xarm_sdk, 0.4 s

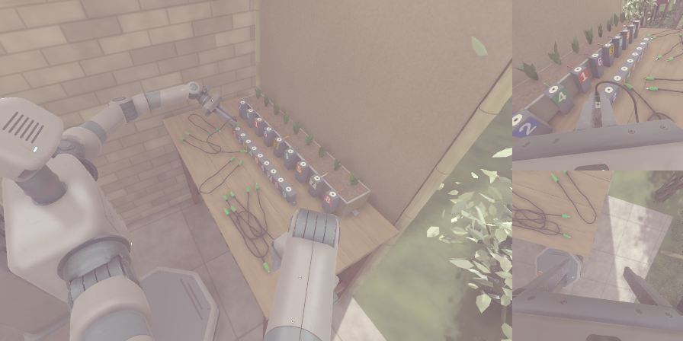R 406 -444 260, 0 0 -100, 0 -100 0, 128. L 775 397 93, 46 -71 -53, -85 -53 -2, 12. Base. Camera 213 -559 885, 40 56 -73, 80 -60 -1
right.set_servo_cartesian([405.9, -444.2, 259.7, -179.9, 0.1, 0.1])
right.set_gripper_position(850)
left.set_servo_cartesian([774.6, 397.3, 92.6, -177.9, -57.7, -59.8])
left.set_gripper_position(78)
base.move(0.0, 0.0, 0.0)

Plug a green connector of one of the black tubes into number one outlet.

right.set_servo_cartesian([405.6, -444.3, 259.7, -179.9, 0.1, 0.1])
left.set_servo_cartesian([778.1, 399.4, 89.8, -179.7, -57.6, -57.8])
left.set_gripper_position(0)
